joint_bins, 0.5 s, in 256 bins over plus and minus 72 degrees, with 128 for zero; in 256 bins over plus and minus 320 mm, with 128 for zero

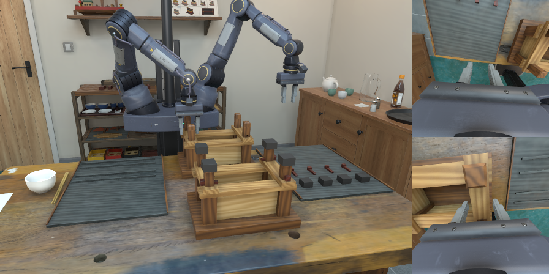R joints -21 52 28 108 -50 51 83, 339 58 166, 0 0 -100, 1 -100 0, 56. L joints 33 8 -12 100 -15 58 -36, 307 509 277, -1 1 -100, 4 -100 -1, 36. Torso joints 568. Base. Camera 1521 -78 562, -93 16 -34, 17 98 0

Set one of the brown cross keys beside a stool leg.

143 101 143 129 147 149 106 93 127 160 129 110 132 115 146 83 128 128 128 128
